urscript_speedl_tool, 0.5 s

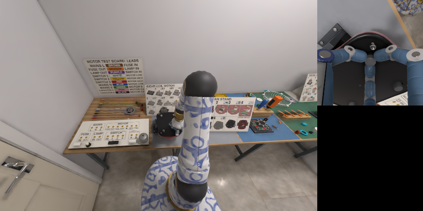R 135 714 438, 0 100 1, -91 0 -42, 14, tips 0 -14 132, 14 8 132, -13 7 132. Base. Head -15 45. Camera 1611, 0 71 71, 100 0 0

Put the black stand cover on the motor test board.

speedl(in_tool([-0.002, 0.000, -0.023, 0.00, -0.14, 0.00]), a=5)
rq_move(255)
set_thumb([0.000, 0.000, 0.000])
set_index([0.000, 0.000, 0.000])
set_middle([0.000, 0.000, 0.000])
set_base([0.000, 0.000, 0.000])
set_head([0.00, 0.00])
